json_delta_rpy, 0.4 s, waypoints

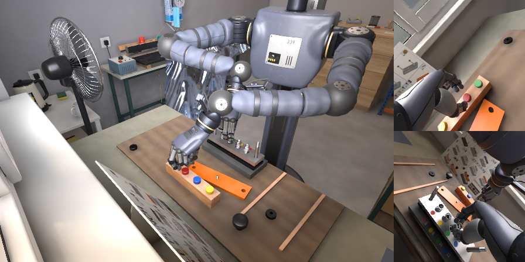R 456 -27 105, 2 1 -100, 98 17 2, 14, tips 15 33 125, 24 61 126, 7 63 125, -10 41 62, -22 40 56. L 656 -77 93, 2 -1 -100, -86 50 -2, 31, tips 15 -24 124, 24 -70 126, 6 -70 126, -10 -40 66, -21 -39 59. Base. Camera 1083 280 596, -67 -48 -57, -58 81 -1

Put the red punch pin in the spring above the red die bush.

{"right": {"position": {"x": 0.0, "y": 2.5, "z": -2.5}, "rotation": {"roll": 1.6, "pitch": -0.9, "yaw": 0.0}, "grip": 0.00, "thumb": {"thumb_x": 0.0, "thumb_y": 3.3, "thumb_z": -0.9}, "index": {"index_x": -0.6, "index_y": -1.6, "index_z": -0.6}, "middle": {"middle_x": 0.0, "middle_y": -2.5, "middle_z": -0.9}, "ring": {"ring_x": -0.1, "ring_y": 0.1, "ring_z": -0.8}, "little": {"little_x": 0.3, "little_y": 0.0, "little_z": 0.0}}, "left": {"position": {"x": -0.8, "y": -0.2, "z": -25.8}, "rotation": {"roll": 0.1, "pitch": -0.4, "yaw": 0.0}, "grip": 0.24, "thumb": {"thumb_x": 0.0, "thumb_y": -4.5, "thumb_z": 0.0}, "index": {"index_x": 0.0, "index_y": 5.5, "index_z": 0.0}, "middle": {"middle_x": 0.0, "middle_y": 5.5, "middle_z": 0.0}, "ring": {"ring_x": 0.0, "ring_y": -0.2, "ring_z": -0.5}, "little": {"little_x": -0.4, "little_y": -0.7, "little_z": -0.4}}, "base": {"forward": 0.2, "left": 0.0, "turn_left": 0.0}}
